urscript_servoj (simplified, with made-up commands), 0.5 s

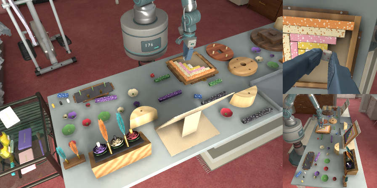R joints -20 30 126 -4 23 -63, 433 119 64, 1 -1 -100, -100 6 -1, 19. Torso joints 161. Base. Camera 1384 -395 860, -67 15 -73, 27 96 -5
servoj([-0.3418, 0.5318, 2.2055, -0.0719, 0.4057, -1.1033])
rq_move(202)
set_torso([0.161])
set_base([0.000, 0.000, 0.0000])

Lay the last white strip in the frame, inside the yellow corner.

servoj([-0.4012, 0.5966, 2.1210, -0.0471, 0.4174, -1.2764])
rq_move(220)
set_base([0.000, 0.000, 0.0001])
